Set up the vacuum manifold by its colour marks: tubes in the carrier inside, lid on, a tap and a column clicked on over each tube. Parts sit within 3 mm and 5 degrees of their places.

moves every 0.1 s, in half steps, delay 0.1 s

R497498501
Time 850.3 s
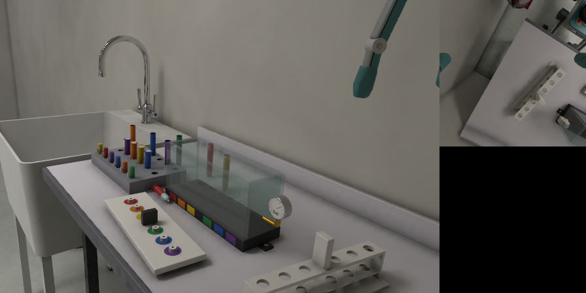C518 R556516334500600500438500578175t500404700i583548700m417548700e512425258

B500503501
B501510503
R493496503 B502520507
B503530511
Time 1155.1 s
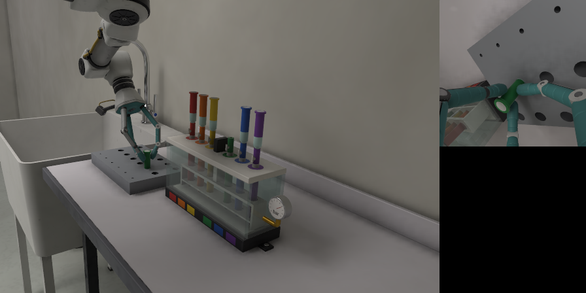C518 R454593490538580453543529585016t500485698i511506698m487507699e451492446

Rt500498500i502501499m498501500
Rt500498500i503502500m498501500
Rt500495500i505503501m494503500
Ri505503501
Rt500496501i505503502
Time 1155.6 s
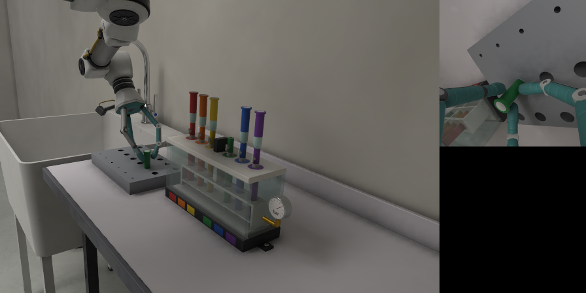C518 R454593490538580453543529585021t500482698i514508697m485509699e451492446

Rm498501500
Rt500498501i502502501
R497494500
R497488500
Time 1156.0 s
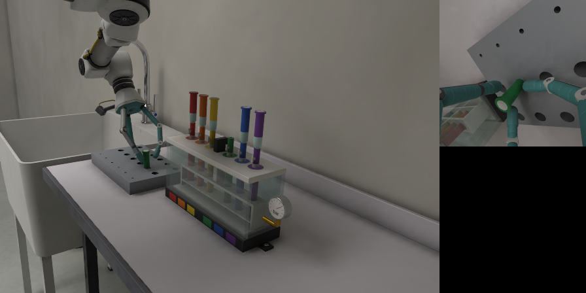C518 R454593490538580453543529585032t500477699i519511699m480511699e451492446

R497476500
R499464499
R499454499503502500500
R499450499505502503500
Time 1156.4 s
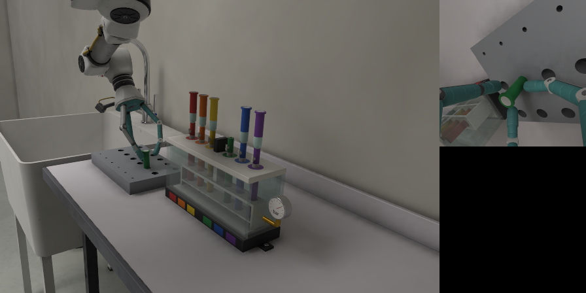C518 R454590490538580453543529585034t500476700i520512699m480512699e451490446

R499454496512502508500e523468466
R500462494519504512500
R503468492527506518500
R505474490533508522500
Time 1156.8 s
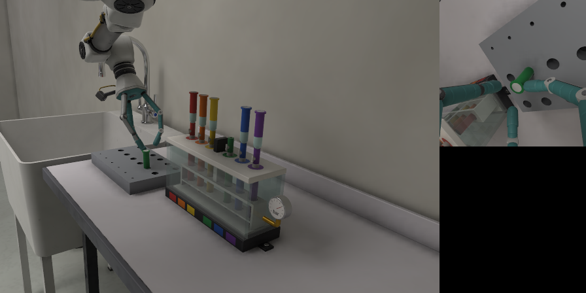C518 R454583490535584458543526586034t500476700i520512699m480512699e455485440

R506476489535508525500
R505482488535508525500t500503500i498499500m502499500
R505484490535508525500t500504499i496497499m504498499
R505488490535510525500t500508498i491494498m509495498
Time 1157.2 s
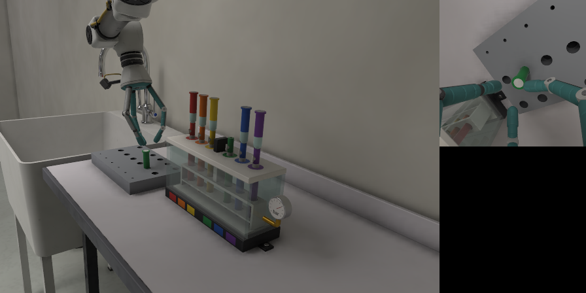C518 R455580490521594474544515588033t500477700i520512699m480512699e461483424

R505494490533510524500t500501500i499499500m501500500
R502500490530508524500t500498501i502502501m498501501
R502506493524506518500e507506430
R502510496518504514500
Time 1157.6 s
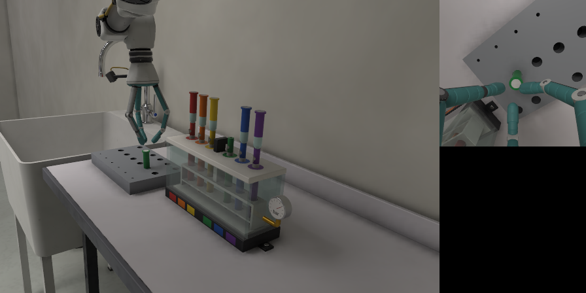C518 R455580489507599492548504588025t500481699i516509699m484510699e465483408

R499508499i501500500
hold
R497500500
hold
